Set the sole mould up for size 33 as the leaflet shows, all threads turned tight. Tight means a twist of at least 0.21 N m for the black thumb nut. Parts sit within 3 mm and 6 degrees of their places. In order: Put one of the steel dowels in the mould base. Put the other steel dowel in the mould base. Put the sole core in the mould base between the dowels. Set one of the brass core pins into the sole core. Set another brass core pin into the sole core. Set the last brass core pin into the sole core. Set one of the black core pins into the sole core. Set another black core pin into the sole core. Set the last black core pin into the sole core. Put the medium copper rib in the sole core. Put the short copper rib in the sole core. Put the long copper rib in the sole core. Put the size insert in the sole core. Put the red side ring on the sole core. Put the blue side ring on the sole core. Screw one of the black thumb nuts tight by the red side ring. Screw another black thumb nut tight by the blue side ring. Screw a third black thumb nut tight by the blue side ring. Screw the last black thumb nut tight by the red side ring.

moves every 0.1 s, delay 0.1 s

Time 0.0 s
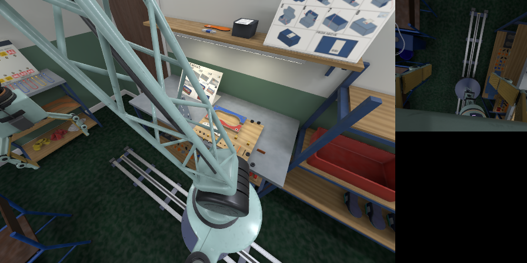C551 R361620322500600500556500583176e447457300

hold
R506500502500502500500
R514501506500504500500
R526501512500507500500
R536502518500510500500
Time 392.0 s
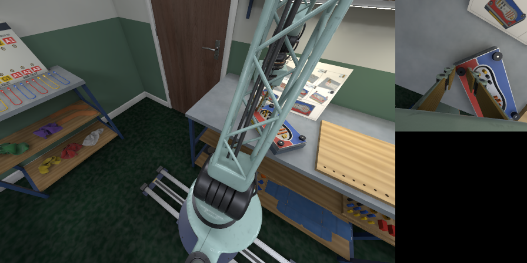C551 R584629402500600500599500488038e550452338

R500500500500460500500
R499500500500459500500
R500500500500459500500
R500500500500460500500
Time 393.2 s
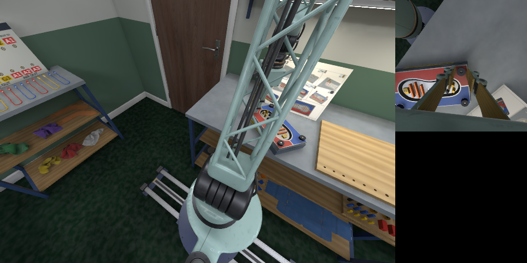C551 R584630402500600500483500598038e550452338

R500500500500460500500
R500500500500460500500
R500500500500466500500
R500500500500482500500
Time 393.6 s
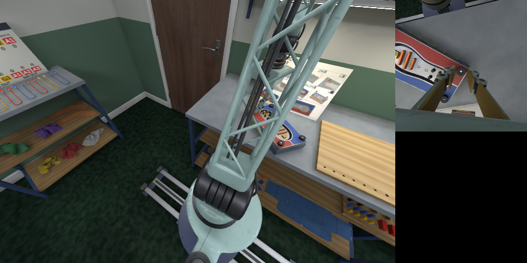C551 R584629402500600500431500572038e550452338

hold
hold
R500500500500506500462
R500500500500513500500
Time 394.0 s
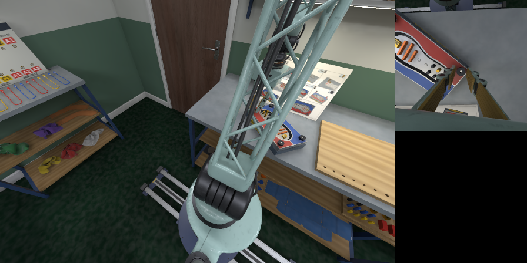C551 R584630402500600500430500572038e550452338

R500500500500519500500
R500500500500524500500
R500500500500532500500
R500500500500537500500
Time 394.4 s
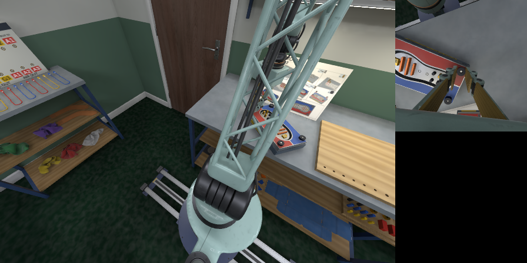C551 R584630402500600500462500592027e550452338

R500500500500539500500
R500500500500540500500
R500500500500540500500
R500500500500539500500
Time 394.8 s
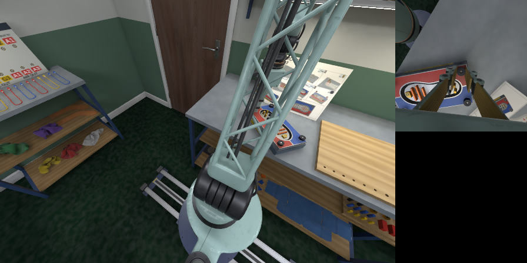C551 R584630402500600500521500598027e550452338

R500500500500539500500
R500500500500540500500
R500500500500540500500
R500500501500540500500
